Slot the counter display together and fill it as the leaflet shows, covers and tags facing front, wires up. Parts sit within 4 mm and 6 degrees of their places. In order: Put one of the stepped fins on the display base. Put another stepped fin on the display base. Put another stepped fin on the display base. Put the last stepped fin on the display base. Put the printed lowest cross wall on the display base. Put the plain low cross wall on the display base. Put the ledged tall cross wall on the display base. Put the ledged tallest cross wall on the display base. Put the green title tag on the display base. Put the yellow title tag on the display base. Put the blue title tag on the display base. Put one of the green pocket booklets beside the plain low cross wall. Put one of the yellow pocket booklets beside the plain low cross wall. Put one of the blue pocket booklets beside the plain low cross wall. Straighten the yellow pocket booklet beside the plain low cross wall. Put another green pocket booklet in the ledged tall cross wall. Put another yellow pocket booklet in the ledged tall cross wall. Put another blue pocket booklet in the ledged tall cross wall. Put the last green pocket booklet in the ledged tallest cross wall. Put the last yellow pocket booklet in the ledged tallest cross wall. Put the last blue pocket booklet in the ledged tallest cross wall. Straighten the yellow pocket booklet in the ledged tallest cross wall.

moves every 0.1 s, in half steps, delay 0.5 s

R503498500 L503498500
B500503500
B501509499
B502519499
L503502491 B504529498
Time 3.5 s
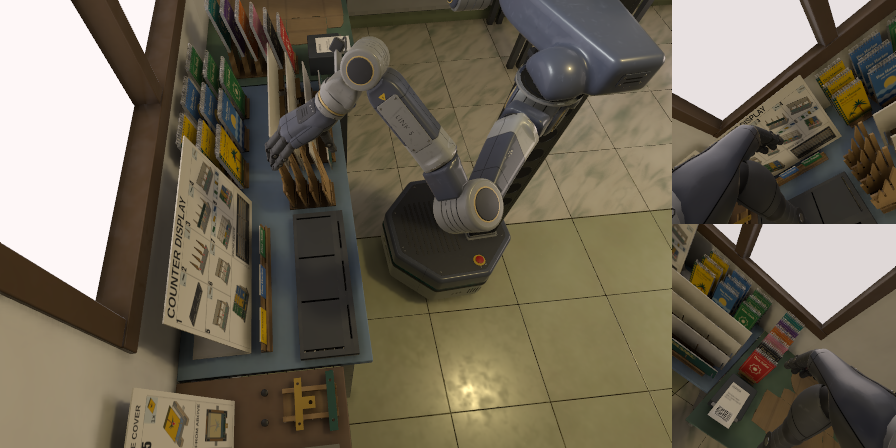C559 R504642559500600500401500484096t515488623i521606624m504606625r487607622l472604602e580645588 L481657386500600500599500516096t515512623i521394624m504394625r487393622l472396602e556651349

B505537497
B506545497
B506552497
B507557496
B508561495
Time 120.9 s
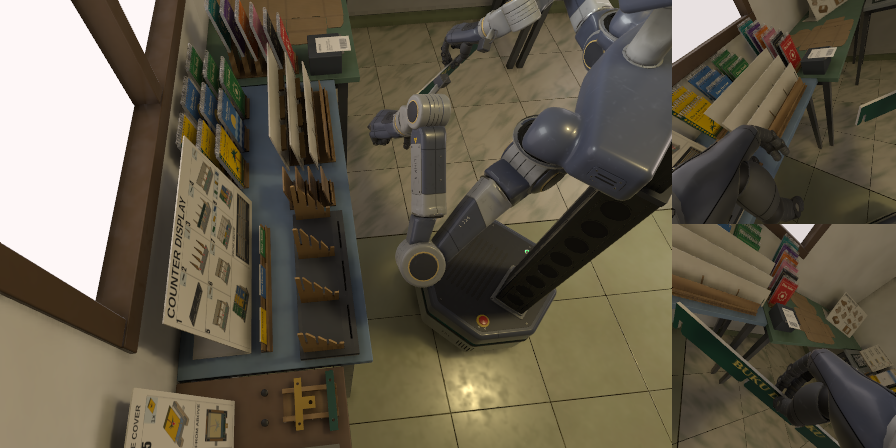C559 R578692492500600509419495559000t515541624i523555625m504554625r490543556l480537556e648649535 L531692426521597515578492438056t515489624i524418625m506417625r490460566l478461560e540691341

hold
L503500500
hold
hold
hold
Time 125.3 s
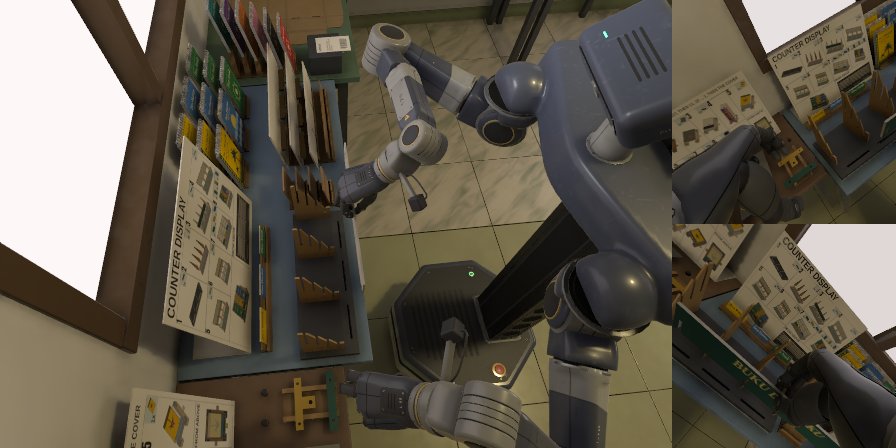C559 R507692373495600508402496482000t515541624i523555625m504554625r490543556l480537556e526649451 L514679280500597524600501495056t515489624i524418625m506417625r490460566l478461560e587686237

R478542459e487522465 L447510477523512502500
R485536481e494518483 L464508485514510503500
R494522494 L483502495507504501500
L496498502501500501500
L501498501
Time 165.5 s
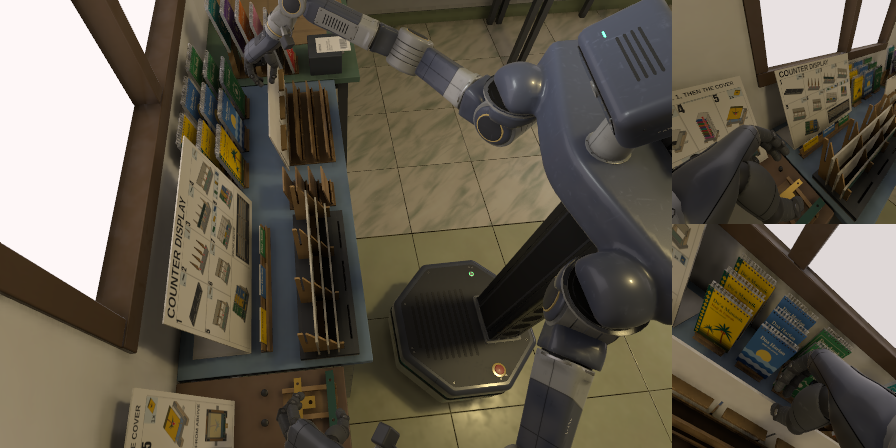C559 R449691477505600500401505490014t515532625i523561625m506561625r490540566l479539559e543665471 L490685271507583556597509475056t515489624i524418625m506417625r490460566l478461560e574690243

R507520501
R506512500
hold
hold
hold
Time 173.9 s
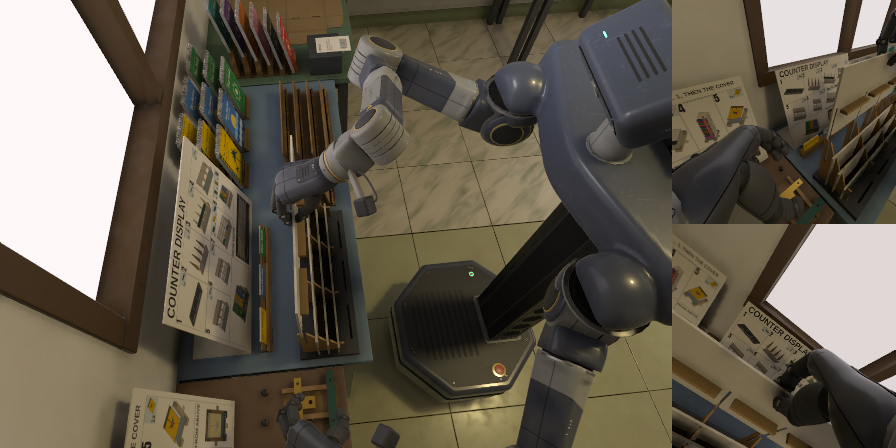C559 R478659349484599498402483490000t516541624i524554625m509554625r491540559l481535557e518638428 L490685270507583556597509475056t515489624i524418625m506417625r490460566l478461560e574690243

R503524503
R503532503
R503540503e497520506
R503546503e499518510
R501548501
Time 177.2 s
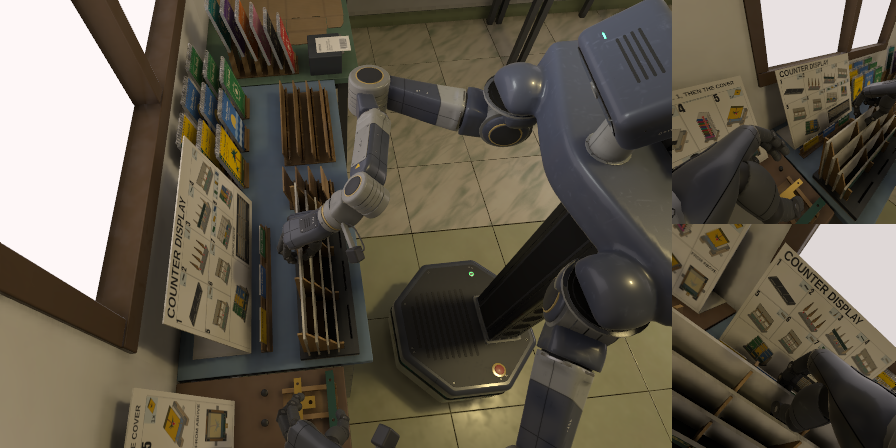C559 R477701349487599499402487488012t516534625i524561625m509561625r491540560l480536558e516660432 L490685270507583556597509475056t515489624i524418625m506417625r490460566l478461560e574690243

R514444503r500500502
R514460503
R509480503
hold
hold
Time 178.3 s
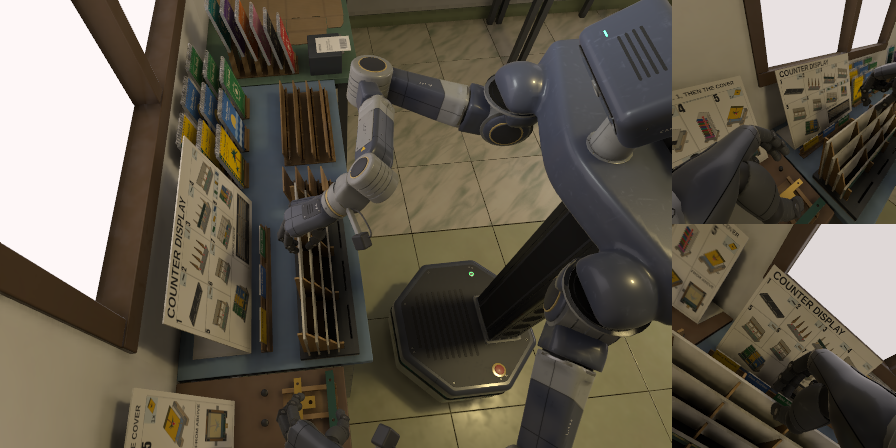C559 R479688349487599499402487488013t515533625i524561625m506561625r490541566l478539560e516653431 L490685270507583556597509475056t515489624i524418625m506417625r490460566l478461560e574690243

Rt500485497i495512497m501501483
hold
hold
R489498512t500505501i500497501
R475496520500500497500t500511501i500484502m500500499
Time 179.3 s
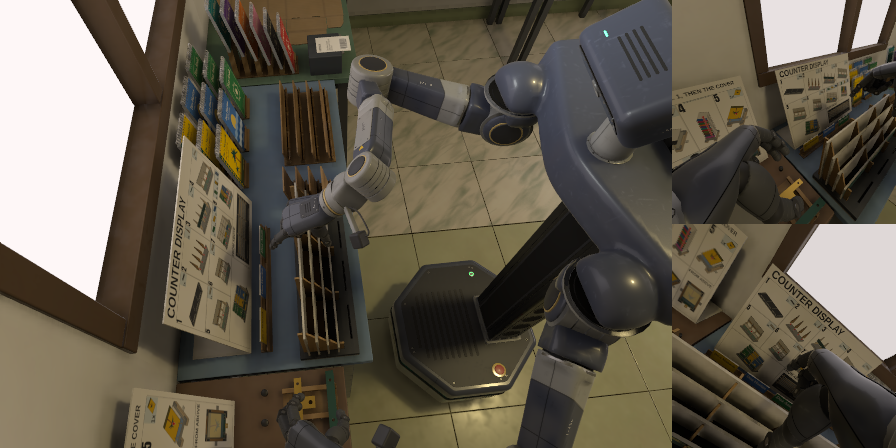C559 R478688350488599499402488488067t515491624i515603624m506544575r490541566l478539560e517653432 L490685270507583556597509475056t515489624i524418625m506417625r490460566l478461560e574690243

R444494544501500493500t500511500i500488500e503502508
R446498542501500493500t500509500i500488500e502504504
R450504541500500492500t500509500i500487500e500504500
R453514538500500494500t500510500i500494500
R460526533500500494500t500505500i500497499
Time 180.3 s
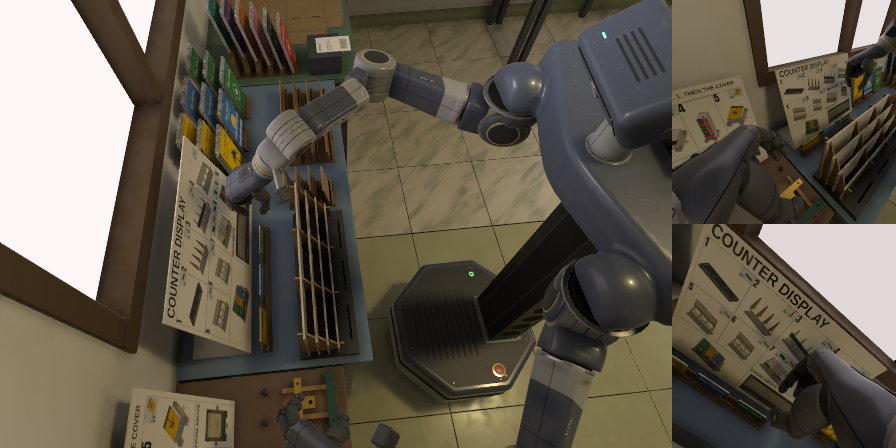C559 R450688371503600500401503487011t515528625i515563626m506544574r490541566l478539560e519655438 L490685270507583556597509475056t515489624i524418625m506417625r490460566l478461560e574690243

R501554501t500504499i500497499m500500499r500501499l500500499e503522503
R503554503t500495502i499508502m500500502r500500502l500500501
R503552503m500500501
R501550501t500496501l500500501
R501548501
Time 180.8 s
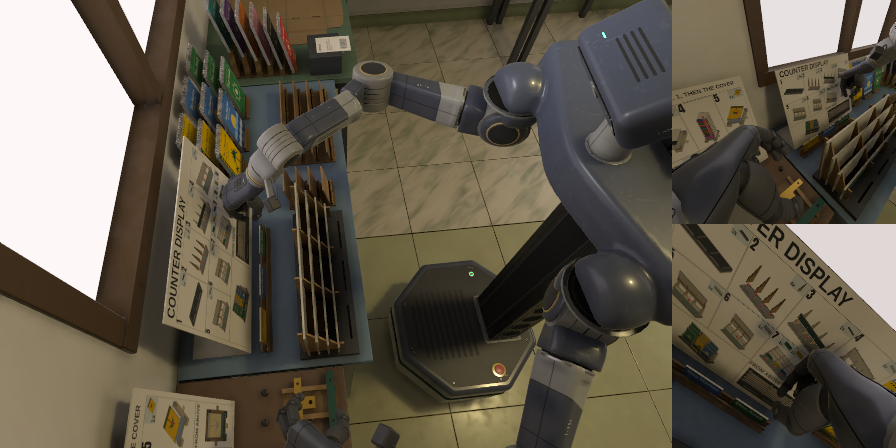C559 R446702374506600500401506487000t516537622i517553623m506543573r490540564l479539558e519662438 L490685270507583556597509475056t515489624i524418625m506417625r490460566l478461560e574690243

R501538501
R503526503
R503514503
hold
R501498501
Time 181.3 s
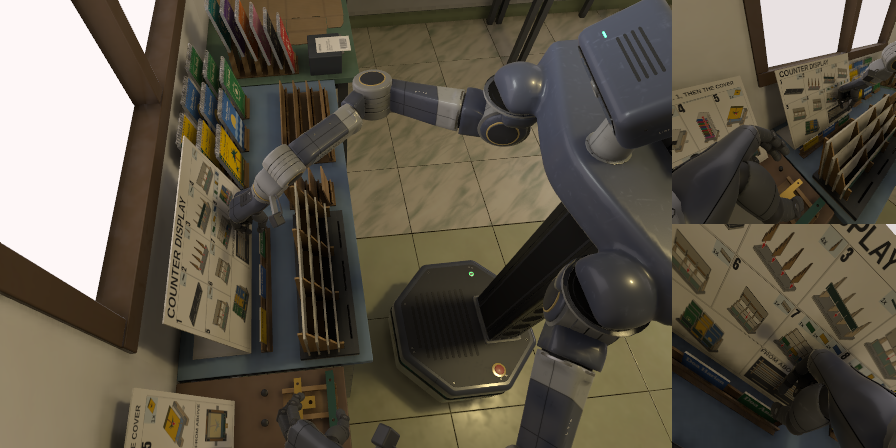C559 R446717373506600500401505487004t515533624i516561625m506544574r490540566l479539559e520669439 L490685270507583556597509475056t515489624i524418625m506417625r490460566l478461560e574690243

hold
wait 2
R504512501500498500500e500500500
R510526501501498501500
R510530501
R507526501
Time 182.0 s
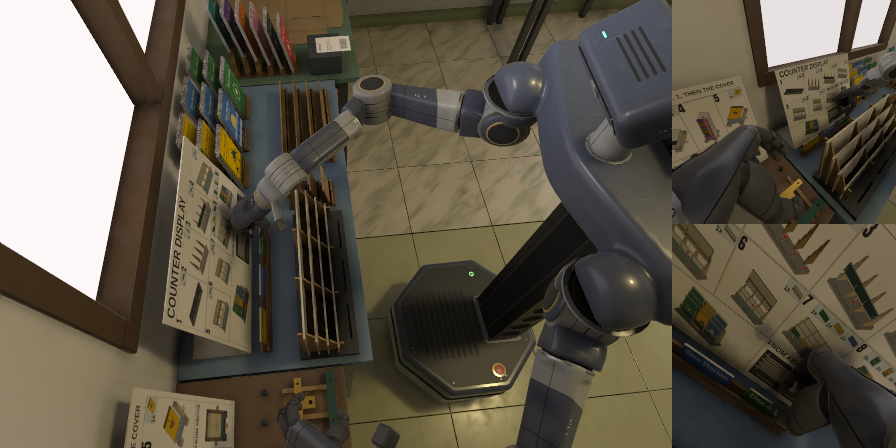C559 R446722374505600500401505487005t515532624i516561625m506544574r490540566l479539560e520673439 L490685270507583556597509475056t515489624i524418625m506417625r490460566l478461560e574690243

R506516503
hold
hold
hold
hold
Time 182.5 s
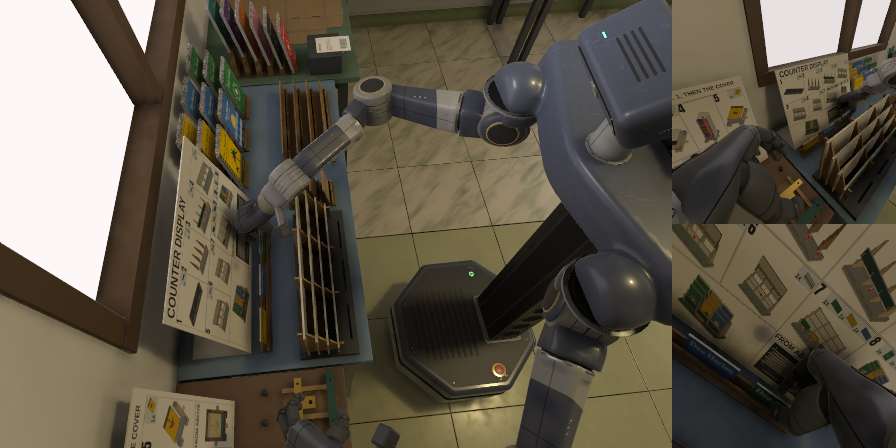C559 R448727373505600501401505486005t515532624i516561625m506544574r490540566l479539560e521675439 L490685270507583556597509475056t515489624i524418625m506417625r490460566l478461560e574690243

hold
R501498499
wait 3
Rt500504501i500498501
hold
Rt500505500i500496500
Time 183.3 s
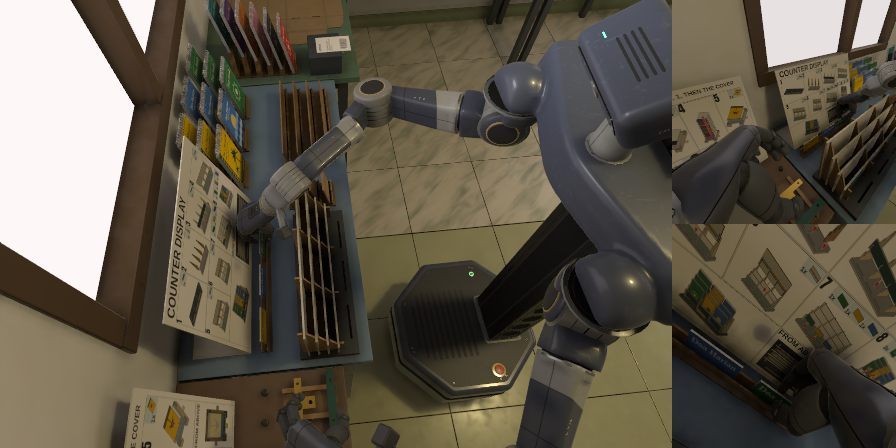C559 R448729373505600501401505486005t515532624i516561625m506544574r490540566l479539560e521676439 L490685270507583556597509475056t515489624i524418625m506417625r490460566l478461560e574690243

Rt500506500i501494500
Rt500506500i501494500
Rt500505500i501494500
Rt500504499i500497499
Rt500508497i501493497m500500498r500500498l500500499
Rt501512495i502489495m500500497r500500497l501500497
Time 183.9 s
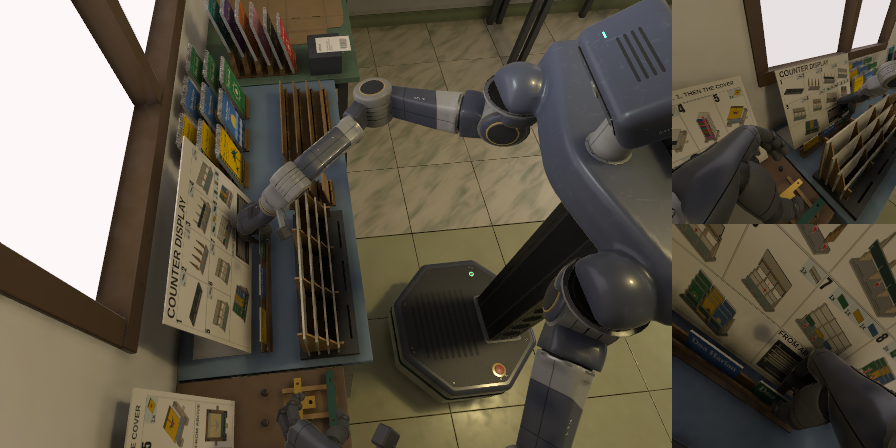C559 R448729373505600501401505486000t515537625i516558626m506544574r490540566l479539560e521676439 L490685270507583556597509475056t515489624i524418625m506417625r490460566l478461560e574690243

Rt501514494i501491495m500500497r500500497
Rt501514495i501493496m500500497r500500497l501501497
Rt501513496i502492496l501499499
Rt501510497i502490496
Ri502489496
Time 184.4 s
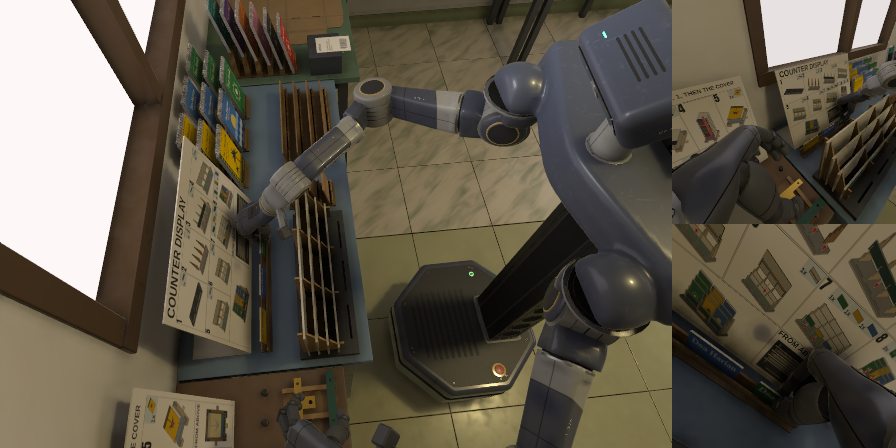C559 R448729373505600501401505486000t515539625i517552626m506544573r490540565l479539559e521676439 L490685270507583556597509475056t515489624i524418625m506417625r490460566l478461560e574690243

Rl501499500
hold
hold
hold
hold
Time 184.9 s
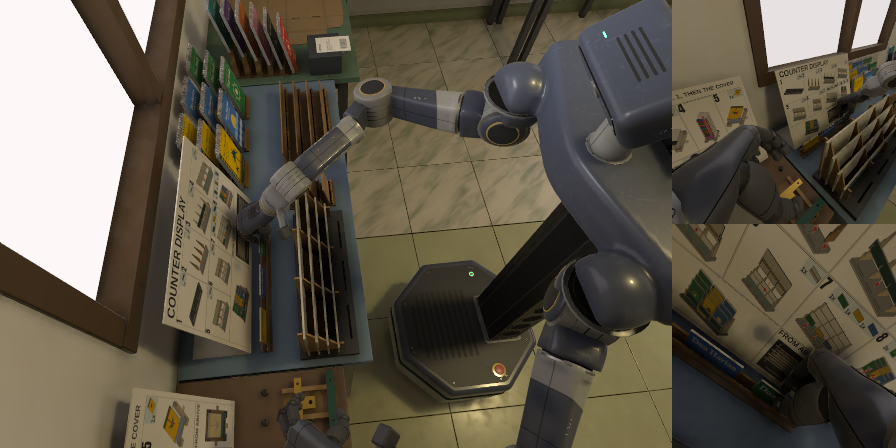C559 R448729373505600501401505487000t515541624i517554625m506544570r490540562l480539556e521676439 L490685270507583556597509475056t515489624i524418625m506417625r490460566l478461560e574690243

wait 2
R497474500
R494444500
R496416502e490458496
R500400503e492444500
R501390501e490442493
R504390501e491448489
R510392496e493446487 Le497498500
R519398485e494446483
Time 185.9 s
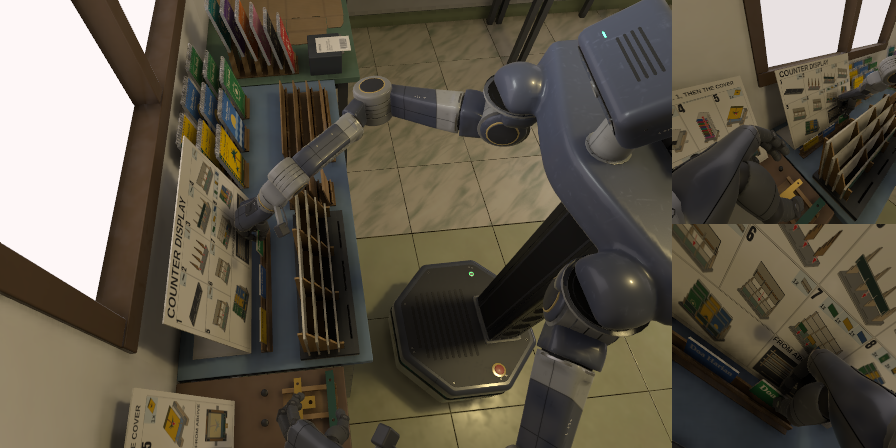C559 R447723373505600501401505487000t516541624i517554625m506544570r490540562l480538556e520673439 L490685270507583556597509475056t515489624i524418625m506417625r490460566l478461560e574690243

R542418465e497454483
R564442448500500503500
R576470438502500504500
R582490432502500504500
R583500430502500504500
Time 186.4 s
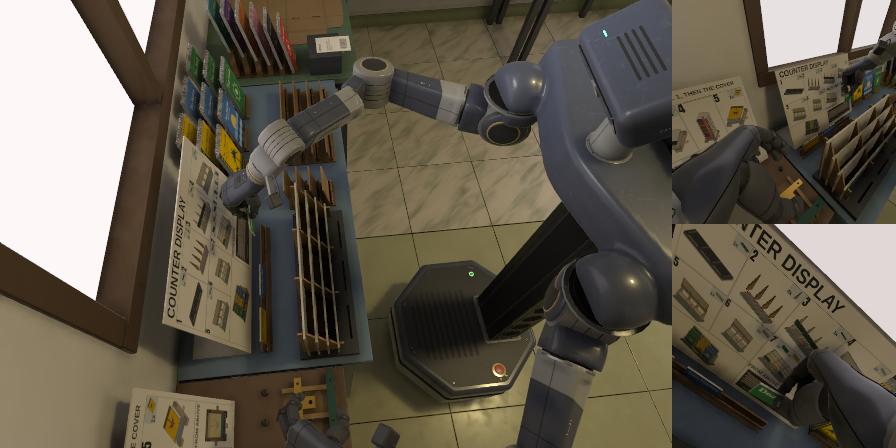C559 R447694373505600501401505487000t515541624i517554625m506544570r490540562l480538556e518658438 L490685270507583556597509475056t515489624i524418625m506417625r490460566l478461560e574690243

R585500429e491484458
R585498429500500503500
R586500430502500504500
R586512433502500504500
R582526437502498507500
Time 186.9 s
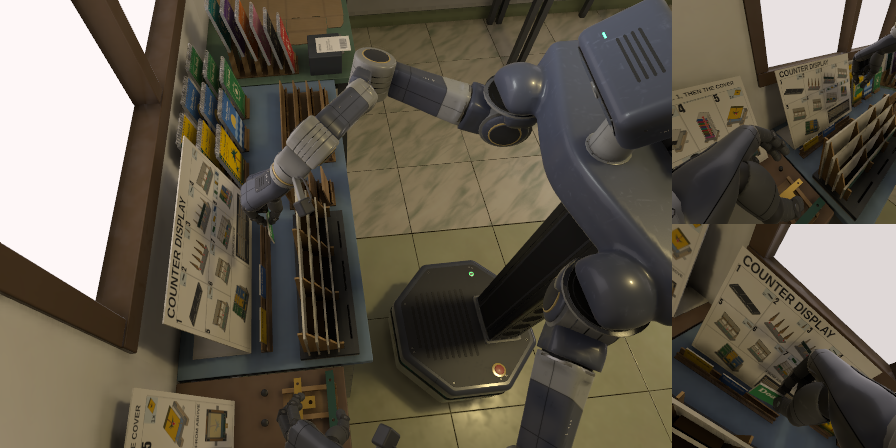C559 R464681358502600501401502487000t515541624i517554625m506544570r490540562l480538556e517650433 L490685270507583556597509475056t515489624i524418625m506417625r490460566l478461560e574690243

R577546443503498511500e494510439
R571564452503500514500e497512439
R566580460502500516500e499526441
R556586468502500516500e503534436
R542586474503504514500
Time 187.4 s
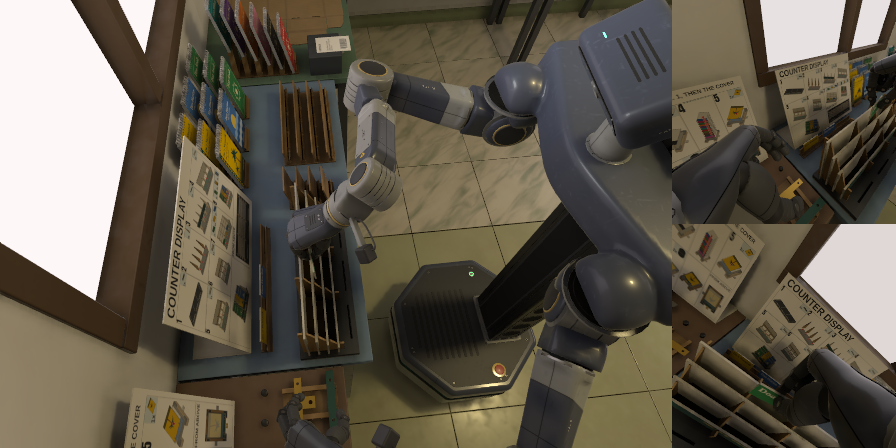C559 R487682339497600502401498487000t515541624i517554625m506544570r490540562l480538556e515647419 L490685270507583556597509475056t515489624i524418625m506417625r490460566l478461560e574690243

R529584481502508510500
R510578490500512506500
R494568497500516503500e506534473
R489556500499516501500
R489546500500514500500
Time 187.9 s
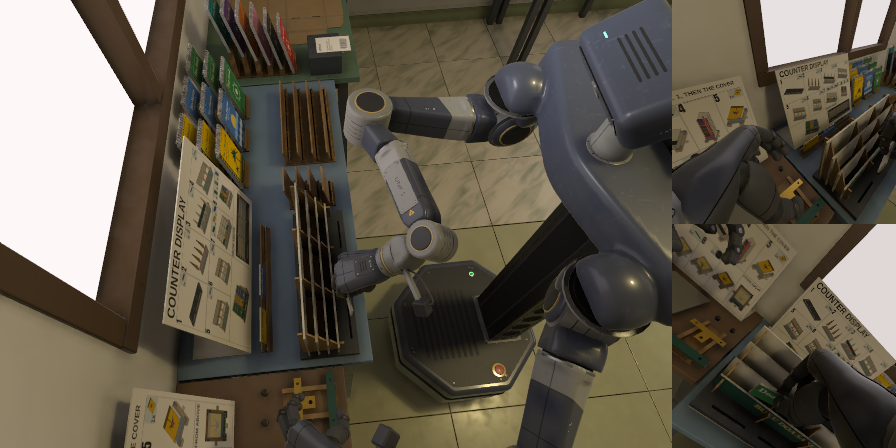C559 R504701326484599505402485486000t515541624i517554625m506544570r490540562l480538556e514652402 L490685270507583556597509475056t515489624i524418625m506417625r490460566l478461560e574690243

R494526500500508500500
R499506501
hold
hold
hold
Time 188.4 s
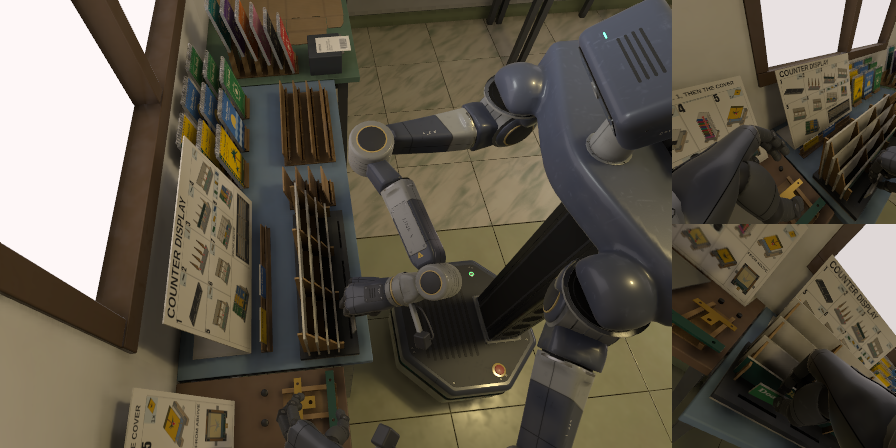C559 R506721322479598508402480498000t515541624i517554625m506544570r490540562l480538556e516663392 L490685270507583556597509475056t515489624i524418625m506417625r490460566l478461560e574690243

R501500501503498494500
R501500499503496489500
R500500500503498491500
R501504501503500494500
hold
hold
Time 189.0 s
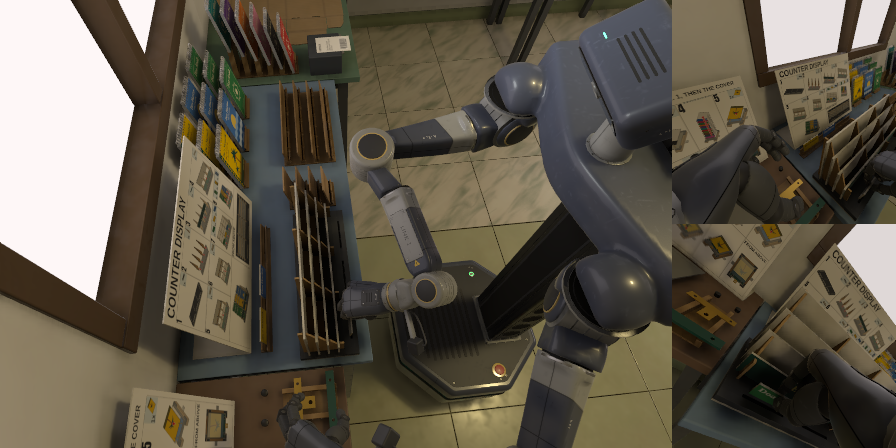C559 R505724322480598508402480501000t515541624i517554625m506544570r490540562l480538556e516666390 L490685270507583556597509475056t515489624i524418625m506417625r490460566l478461560e574690243

hold
R501502501
R500504500
R501506499
R503508497
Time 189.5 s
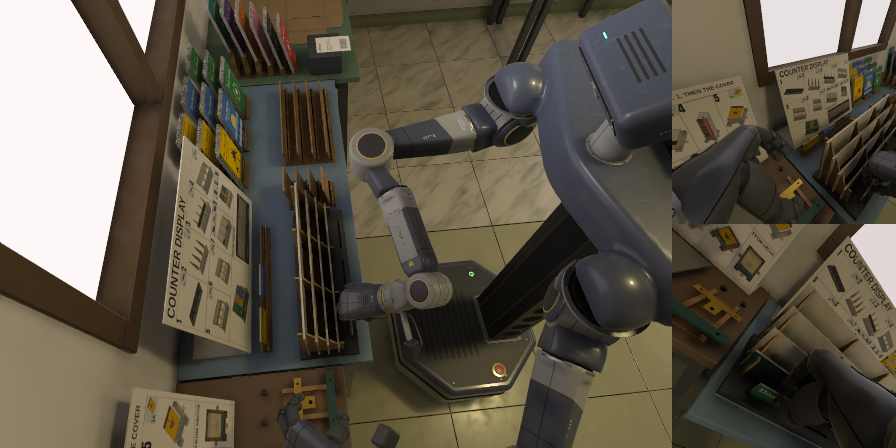C559 R505725322486598511401486499000t515541624i517554625m506544570r490540562l480538556e516666391 L490685270507583556597509475056t515489624i524418625m506417625r490460566l478461560e574690243

R503510497
R501510499499498501500
R502510504492498503500
R502510510486498506500e496506518
R502510510487500510500e496502516
R500508506490500510500
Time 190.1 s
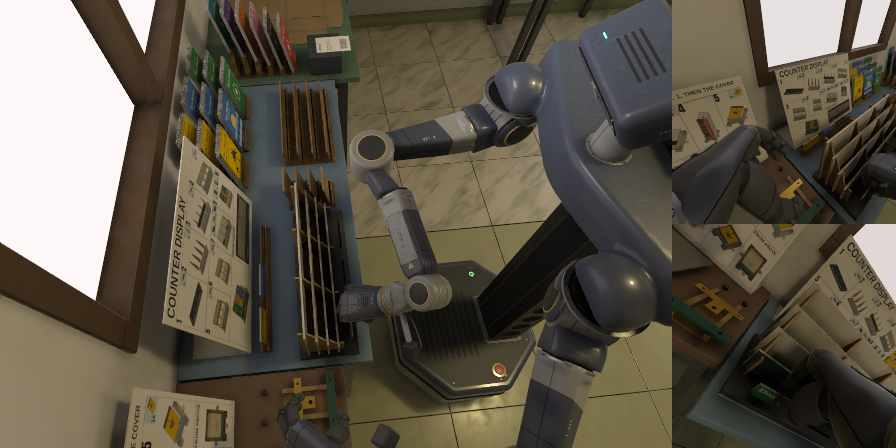C559 R505727321486598511401486499000t515541624i517554625m506544570r490540562l480538556e517667390 L490685270507583556597509475056t515489624i524418625m506417625r490460566l478461560e574690243

R500504503496500507500
hold
hold
R500500503
Rt501507498i501492497l500499501
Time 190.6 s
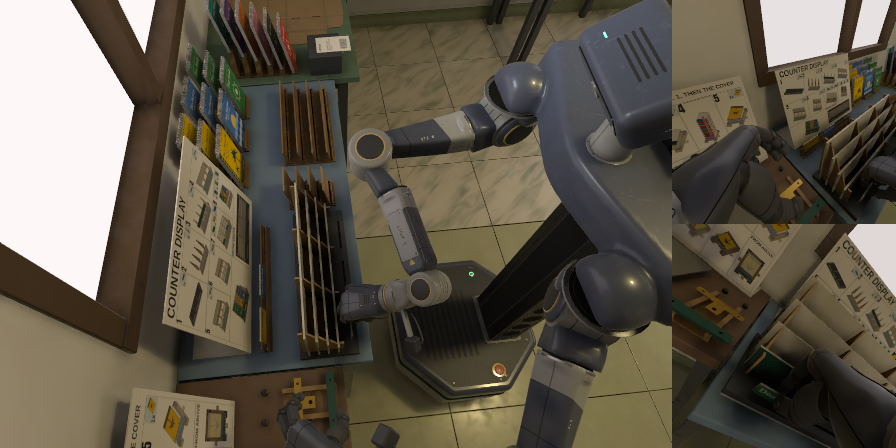C559 R505730322482598503402482499000t515541624i517554625m506544570r490540562l480538556e516668393 L490685270507583556597509475056t515489624i524418625m506417625r490460566l478461560e574690243

Rt500502499i500497499l500499500
Rt500499500i500501500l500501500
Rt500498500i500502500l500501500
Rt500497500i500503500
Rt500496500i500504500
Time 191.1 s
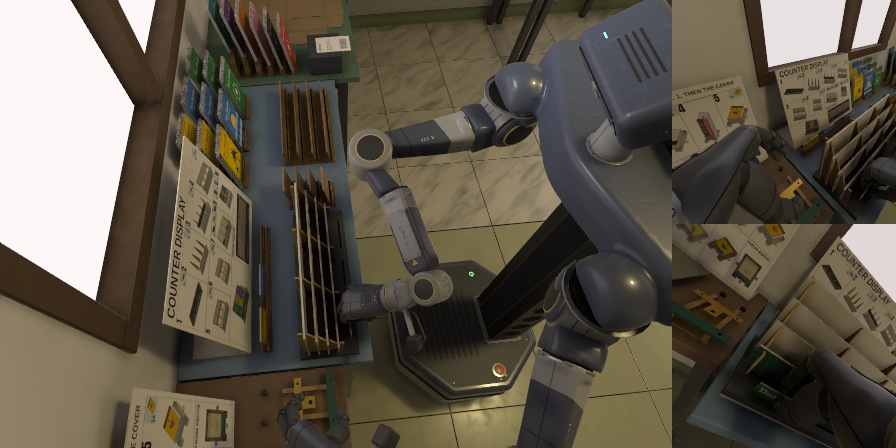C559 R505731322479598502402479500000t515540624i517554625m506544570r490540562l480537557e516669393 L490685270507583556597509475056t515489624i524418625m506417625r490460566l478461560e574690243

Rt500494500i499505500m500500502r500500502l500500501
hold
Rm500500502r500500502l500501502
Rm500500502r500500502
R501496501t501498500m500500502r500500502
R504474501m500500502l500500501
R506448503t500499500l500500501
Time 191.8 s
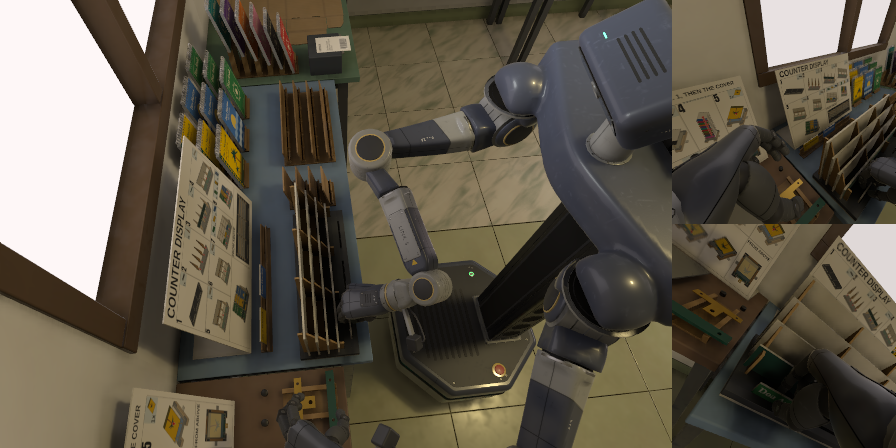C559 R505731322479598502402479500000t515536624i517558625m506544570r490540562l479538556e516669393 L490685270507583556597509475056t515489624i524418625m506417625r490460566l478461560e574690243

R509422503e494460506
R509406503500498497500t500501500e496448504
R493400502t500501500e496448513 Le499500501
R473400502500498494500e496450521
R460402501500496492500e498454523
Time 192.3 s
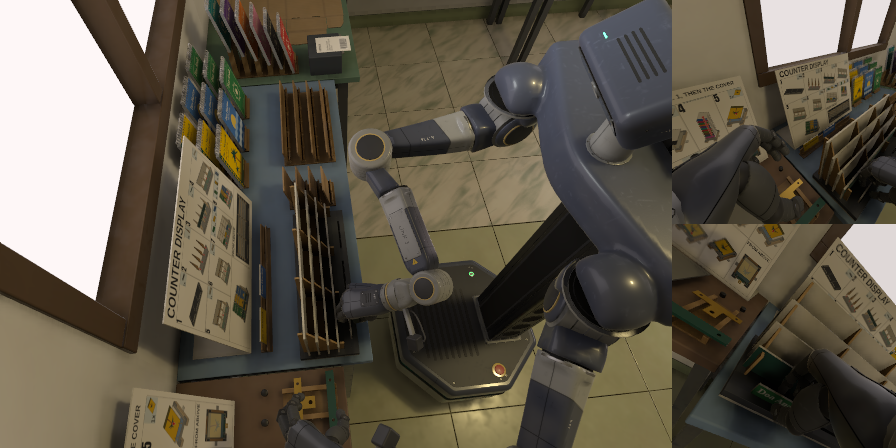C559 R505728322479598502402479500005t515532624i516561625m506544574r490540565l479539559e516668393 L490685270507583556597509475056t515489624i524418625m506417625r490460566l478461560e574690243

R452408501500496492500e499458524
R436420500500496492500e500466520
R421436496500494489500e502474516
R408460495498494487500e500490508
R398480497498494487500e500502500
